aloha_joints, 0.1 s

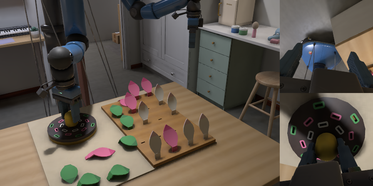R joints 76 -4 109 0 -105 -146, 159 -531 68, 0 0 -100, 94 -34 0, 44. L joints -22 32 82 0 -113 21, 571 22 191, 0 0 -100, 0 -100 0, 94. Torso joints 747. Base. Camera 581 -1303 581, -18 87 -45, 98 19 -3
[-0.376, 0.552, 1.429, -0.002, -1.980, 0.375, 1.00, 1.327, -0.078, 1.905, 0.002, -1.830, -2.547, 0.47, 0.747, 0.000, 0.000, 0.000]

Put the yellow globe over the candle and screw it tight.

[-0.376, 0.552, 1.429, -0.002, -1.980, 0.375, 1.00, 1.327, -0.081, 1.892, 0.002, -1.813, -2.547, 0.40, 0.747, 0.000, 0.000, 0.000]
